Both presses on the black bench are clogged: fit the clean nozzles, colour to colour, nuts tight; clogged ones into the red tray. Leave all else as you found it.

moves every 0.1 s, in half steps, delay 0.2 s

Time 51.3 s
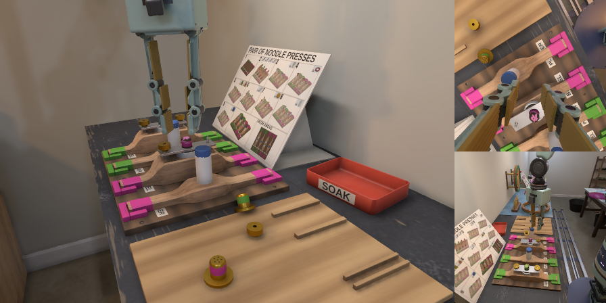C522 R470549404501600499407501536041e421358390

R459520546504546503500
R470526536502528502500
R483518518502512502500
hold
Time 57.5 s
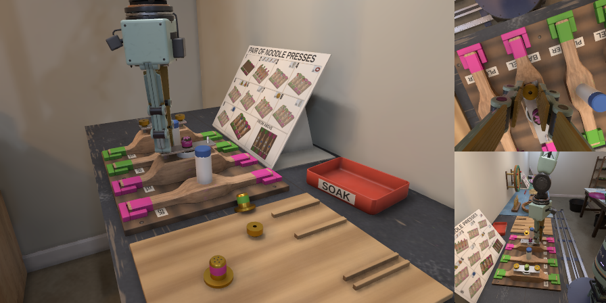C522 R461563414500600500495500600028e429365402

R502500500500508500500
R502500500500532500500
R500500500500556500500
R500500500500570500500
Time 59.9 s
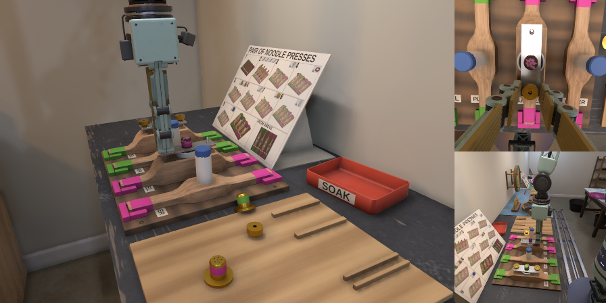C522 R461563414500600500518500402035e428365402

R500500500500576500500
R500500500500578500500
R500500500500578500500
R500500500500576500500
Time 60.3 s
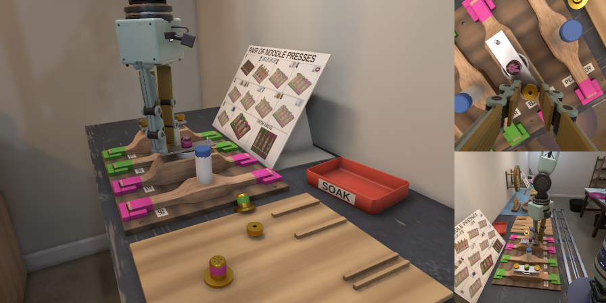C522 R461563414500600500459500409035e428365402

R500500500500576500500
R500500500500578500500
R500500500500578500500
R500500500500580500500
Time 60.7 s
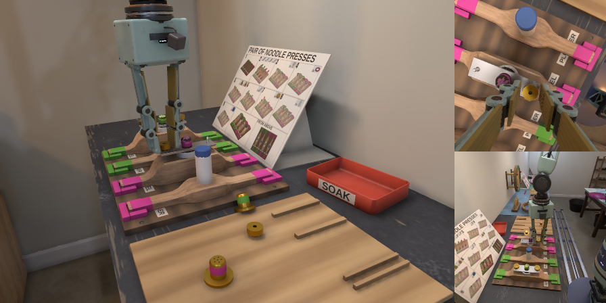C522 R460563414500600500415500448035e429365402

R500500500500580500500
R500500500500578498500
R500500500500576498500
R500500500500576500500
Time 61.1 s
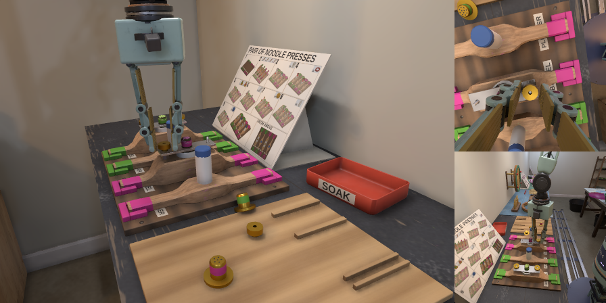C522 R461563414500600500400500507035e428365402

R500500500500570500500
R500500500500562500500
R500500500500538500500
hold
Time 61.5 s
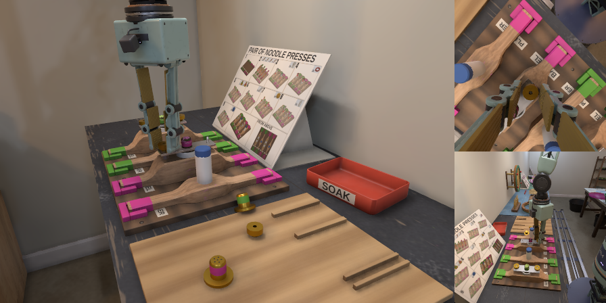C522 R461563414500600500419500559035e428365402

hold
R500498500500498500481
hold
hold
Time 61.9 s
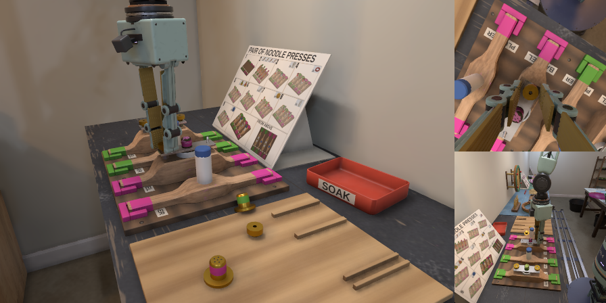C522 R461563414500600500426500568035e429365402

hold
hold
R500500500
hold
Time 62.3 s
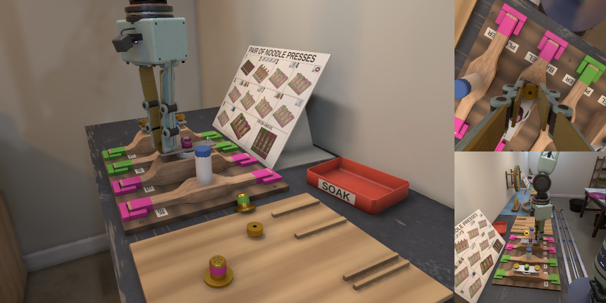C522 R461563414500600499426500567025e428365402

hold
R500500500502474500500
R500500500502446500500
R500500500500432500500
R500500500500426500500
R500500500500424500500
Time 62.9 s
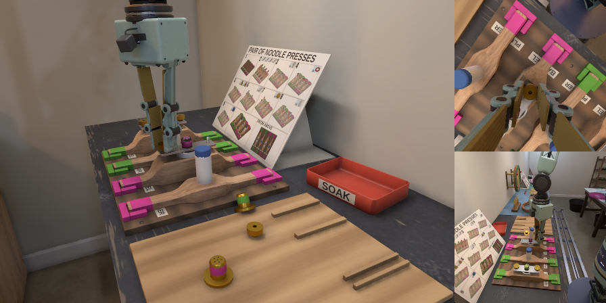C522 R461563414500600500411500545025e428365402

R500500500502424500500
R500500500500422500500
R500500500500420500500
R500500500500420500500
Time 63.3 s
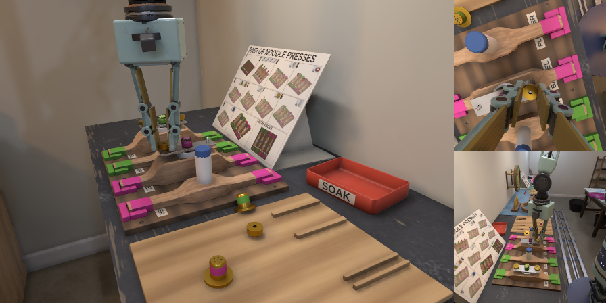C522 R461563414500600500401500488025e428365402

R500500500500422502500
R500500500500422500500
R500500500500422500500
R500500500500424500500
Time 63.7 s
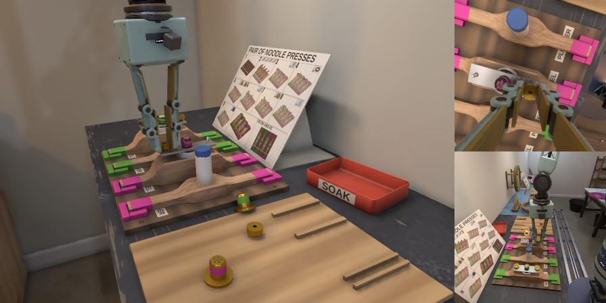C522 R460563414500600500426500433025e428365402

R500500500500424500500
R500500500500422500500
R500500500500420500500
R500500500500420500500
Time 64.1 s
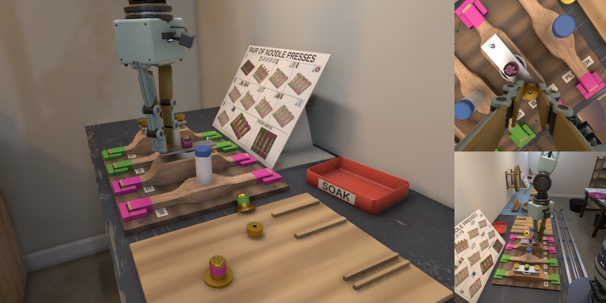C522 R460562414500600500477500403025e428365401

R500500500500422500500
R500500500500422500500
R500500500500422500500
R500500500500424500500
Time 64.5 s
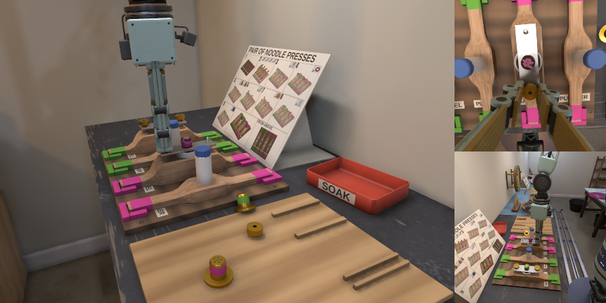C522 R460562414500600500537500407025e428365401

R500500500500424500500
R500500500500422500500
R500500500500422500500
R500500500500422500500
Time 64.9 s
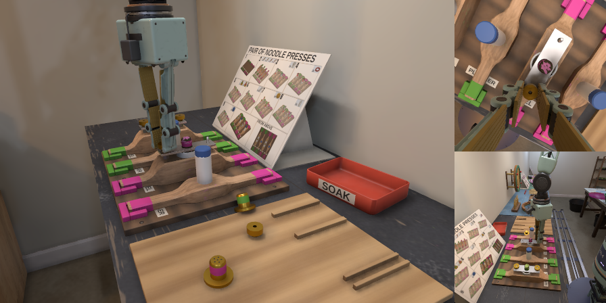C522 R460562414500600500583500444025e428365401

R500500500500422500500
R500500500500422500500
R500500500500422500500
R500500500500422500500
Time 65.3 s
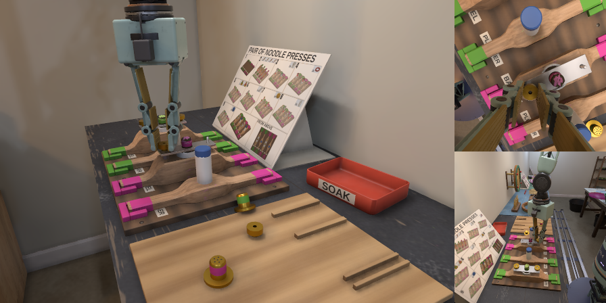C522 R461562414500600500600500502025e428365401

R500500500500422500500
R500500500500422500500
R500500500500422500500
R500500500500424500500
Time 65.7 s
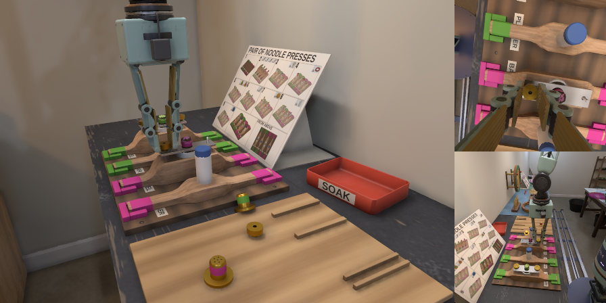C522 R461562414500600500581500559025e428365402

R500500500500422500500
R500500500500420500500
R500500500500426500500
R500500500500436500510
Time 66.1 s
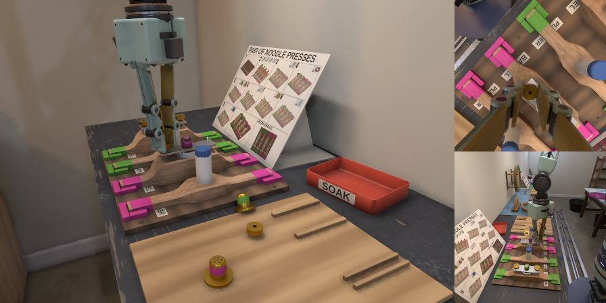C522 R461562414500600500533500594025e428365402

R500500500500460500500
R500500500500486500500
hold
R500500500500502500500
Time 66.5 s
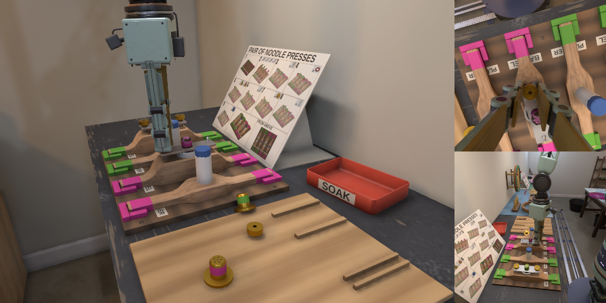C522 R461562414500600500494500600031e428365402

R500500500500522500500
R500500500500548500500
R500500500500566500500
R500500500500574500500
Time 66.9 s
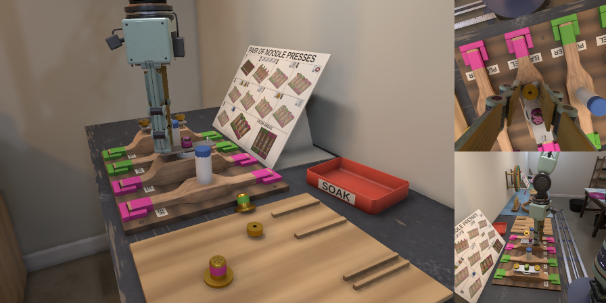C522 R461562414500600500506500600035e428365402

R500500500500576500500
R500500500500578500500
R500500500500578500500
R500500500500576500500
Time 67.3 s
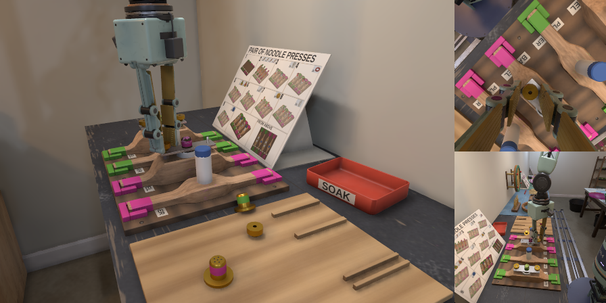C522 R461562414500600500559500581035e428365402

R500500500500578500500
R500500500500580500500
R500500500500580500500
R500500500500578500500
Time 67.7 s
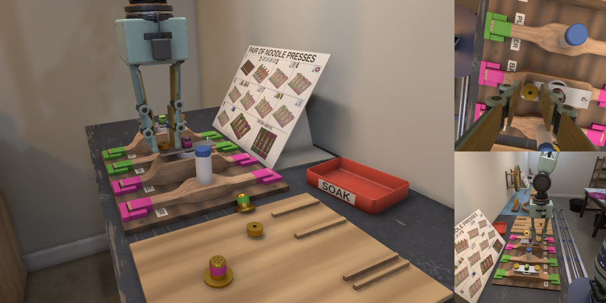C522 R461562414500600500595500533035e428365402

R500500500500576500500
R500500500500576500500
R500500500500576500500
R500500500500578500500
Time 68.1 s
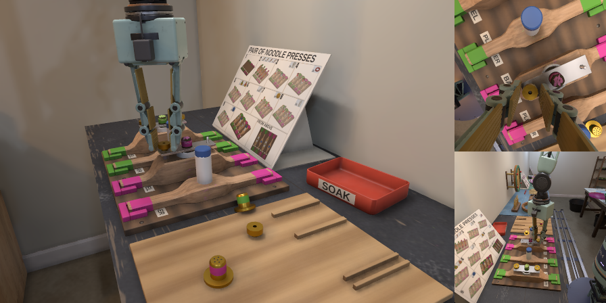C522 R461562414500600500596500473035e428365401

R500500500500578500500
R500500500500576500500
R500500500500576500500
R500500500500578500500
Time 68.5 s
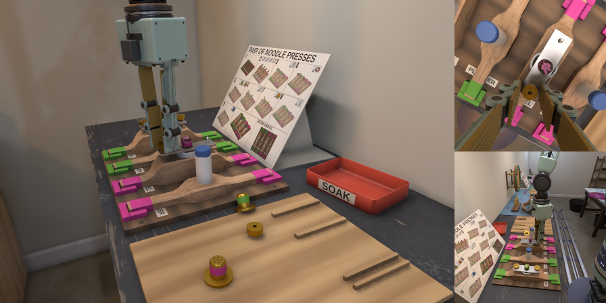C522 R461562414500600500564500423035e428365401

R500500500500580500500
R500500500500580500500
R500500500500578500500
R500500500500576500500
